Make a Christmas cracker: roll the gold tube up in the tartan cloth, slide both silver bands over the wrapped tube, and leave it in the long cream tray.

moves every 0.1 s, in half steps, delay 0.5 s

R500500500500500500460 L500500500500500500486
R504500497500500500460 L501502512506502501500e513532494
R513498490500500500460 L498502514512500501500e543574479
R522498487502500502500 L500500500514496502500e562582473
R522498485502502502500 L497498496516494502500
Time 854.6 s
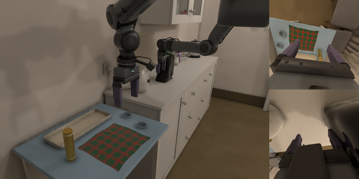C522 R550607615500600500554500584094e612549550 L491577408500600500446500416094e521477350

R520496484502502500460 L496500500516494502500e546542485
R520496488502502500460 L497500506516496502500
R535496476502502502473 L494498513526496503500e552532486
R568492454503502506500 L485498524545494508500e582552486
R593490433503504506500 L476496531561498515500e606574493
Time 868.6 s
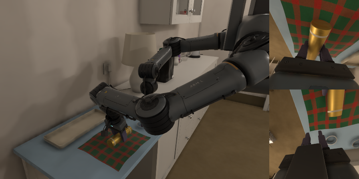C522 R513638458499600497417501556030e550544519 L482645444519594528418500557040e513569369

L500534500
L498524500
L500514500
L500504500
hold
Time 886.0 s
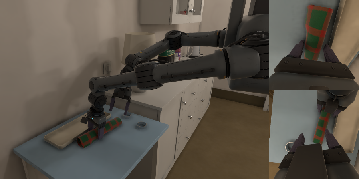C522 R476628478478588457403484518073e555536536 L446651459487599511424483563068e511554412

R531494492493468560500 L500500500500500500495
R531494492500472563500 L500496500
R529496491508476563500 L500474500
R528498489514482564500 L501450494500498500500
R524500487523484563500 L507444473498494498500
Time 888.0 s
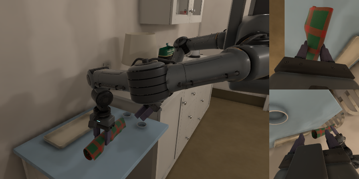C522 R504629464431556454535470411073e573548558 L464630416495600503409495541042e507540357

hold
hold
hold
hold
hold
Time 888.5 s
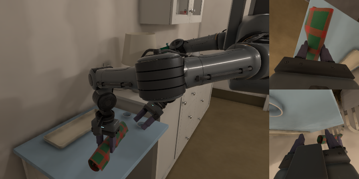C522 R503632456429561465544500410073e566550548 L471626400500600500405500532042e511533344

B500500499
B500500497
B500500495
B500500492
B500500490
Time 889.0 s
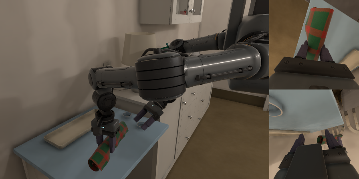C522 R503633456429561465544500410073e565550548 L471626400500600500405500532042e511533345

B500500488
B500500486
B500500485
B500500484
B500500483
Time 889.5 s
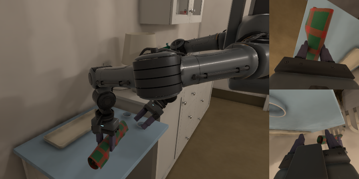C522 R504633458429561466542500409073e567550549 L470627403500600500406500534042e510533346

B500500483
B500500484
B500500485
B500500487
B500500489
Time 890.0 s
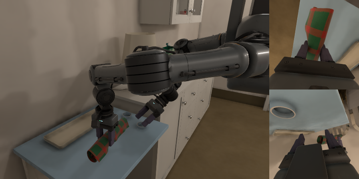C522 R505633465427561470537500407073e573550552 L469627412500600500408500539042e505533352

B500500490
B500500492
B500500495
hold
B500500498
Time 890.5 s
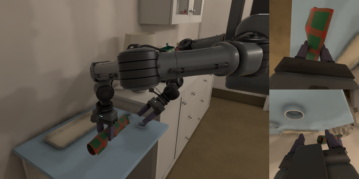C522 R507633471425561475532500405073e580550554 L468627420500600500410500544042e500533359

B500500496
B500500494
B500500491
B500500488
B500500486
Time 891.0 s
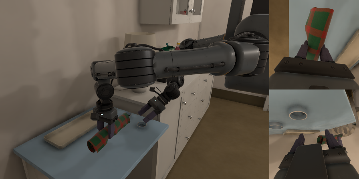C522 R508633473425561476530500405073e583550555 L467627423500600500411500546042e498533362

B500500485
B500500484
B500500484
B500500484
B500500486
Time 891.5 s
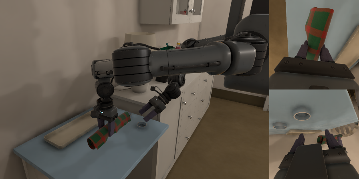C522 R509633477424561479527500404073e587550556 L467627428500600500413500549042e496533366

B500500488
B500500490
B500500492
B500500496
hold
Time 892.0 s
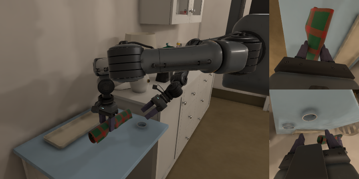C522 R511633484423561483521500402073e594550558 L467627438500600500416500554042e492533373

hold
hold
hold
R491520495
R481542492
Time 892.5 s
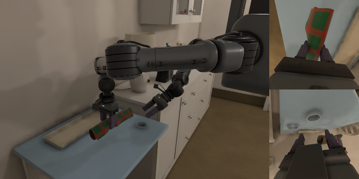C522 R513633487422561486518500402073e598550558 L467627442500600500418500557042e490533377

R477550487
R479550487500498500500
R485546492
R490540497
R494532497
R500526498
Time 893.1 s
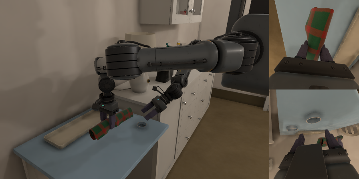C522 R511637486422561486518500402073e596553556 L467627442500600500418500557042e490533377

R500514500
R500504502
hold
R502500500500500500480
hold
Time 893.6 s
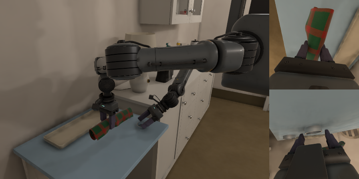C522 R507649484423562485519500402073e593561550 L467627442500600500418500557042e490533377

R500500500
hold
hold
hold
hold
